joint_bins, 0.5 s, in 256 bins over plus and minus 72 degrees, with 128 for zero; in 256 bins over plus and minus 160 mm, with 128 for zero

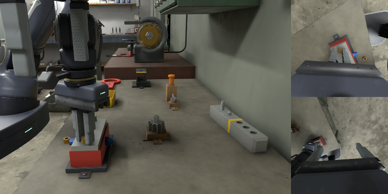R joints -14 29 -13 63 -14 90 3, 530 -252 273, 0 0 -100, 0 -100 0, 110. L joints -28 55 15 77 -31 66 -48, 466 -91 79, 0 0 -100, -97 24 0, 16. Torso joints 433. Camera 722 -527 313, -25 93 -28, 97 26 -1

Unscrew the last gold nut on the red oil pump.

128 128 128 128 128 128 128 255 113 126 103 129 149 122 226 0 128
